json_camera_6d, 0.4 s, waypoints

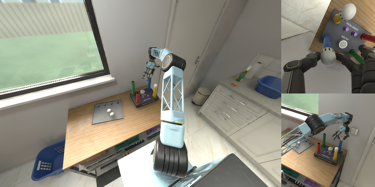R 118 -228 1152, -4 75 66, -63 50 -60, 36, tips 0 -31 175, 30 94 176, 0 29 177, -30 108 170. Base. Camera 938, 0 -72 -69
{"arm": {"position": [0.118, -0.228, 1.152], "rotation": [0.778, 0.439, -0.450, -0.628, 0.500, -0.597], "gripper": 0.036, "thumb": [0.000, -0.031, 0.175], "index": [0.030, 0.094, 0.176], "middle": [0.000, 0.029, 0.177], "ring": [-0.030, 0.108, 0.170]}, "base": [0.000, 0.000, 0.000]}

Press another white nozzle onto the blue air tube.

{"arm": {"position": [0.118, -0.222, 1.157], "rotation": [0.778, 0.439, -0.450, -0.627, 0.500, -0.597], "gripper": 0.021, "thumb": [0.000, 0.002, 0.161], "index": [0.030, 0.094, 0.176], "middle": [0.000, -0.022, 0.151], "ring": [-0.030, 0.109, 0.170]}, "base": [0.000, 0.000, 0.000]}
